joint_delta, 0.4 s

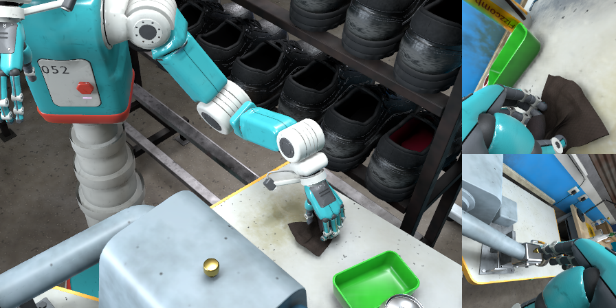R joints 139 9 -85 82 -86 96 -107, 345 34 1107, 0 0 -100, 100 0 0, 63, tips 10 -8 81, 14 69 82, 3 70 83, -8 70 80, -19 69 68. L joints 8 30 42 92 25 -75 -3, 295 440 770, 1 1 -100, -83 -56 -2, 27, tips 11 -12 82, 14 -50 83, 3 -47 82, -8 -44 80, -18 -46 72. Torso joints 279. Camera 868 286 1550, -69 0 -72, 0 100 1

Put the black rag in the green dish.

L520531504432519526471501t499499500i500500500m500499501r500500500l500500500
